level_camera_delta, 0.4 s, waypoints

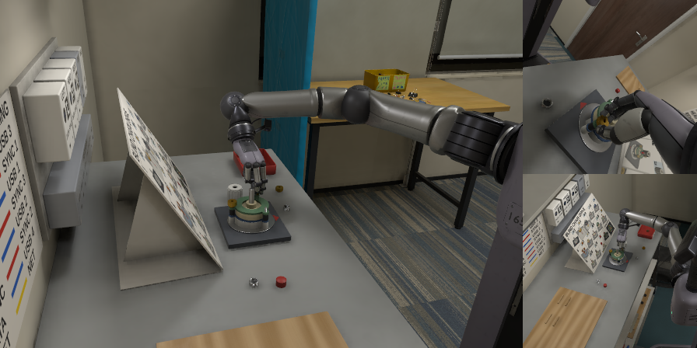R 4 470 897, 5 99 -11, 36 -13 -92, 11, tips 12 27 104, 21 51 105, 5 50 105, -9 36 47. Base. Camera 546, 2 43 90, 100 -4 0

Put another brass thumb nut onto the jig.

R502500500500590501489t503519493i497490496m500492497r500500500 B500500500
